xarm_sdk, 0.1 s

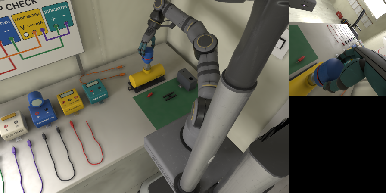R 537 -60 220, 1 0 -100, -26 96 0, 57, tips 13 4 105, 18 75 105, 3 74 106. Base. Camera -177 400 882, 54 -34 -77, -52 -85 0
arm.set_servo_cartesian([537.1, -59.7, 219.5, -179.8, 0.8, -164.8])
arm.set_gripper_position(604)
arm.move_thumb(12.8, 4.5, 104.5)
arm.move_index(17.7, 74.6, 105.4)
arm.move_middle(3.3, 74.2, 105.6)
base.move(0.0, 0.0, 0.0)

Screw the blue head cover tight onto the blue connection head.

arm.set_servo_cartesian([535.5, -59.8, 218.4, -180.0, 0.3, -161.8])
arm.set_gripper_position(418)
arm.move_thumb(12.7, 8.4, 104.5)
arm.move_index(17.7, 72.6, 105.4)
arm.move_middle(3.3, 69.0, 105.7)
base.move(0.2, -0.1, 0.0)
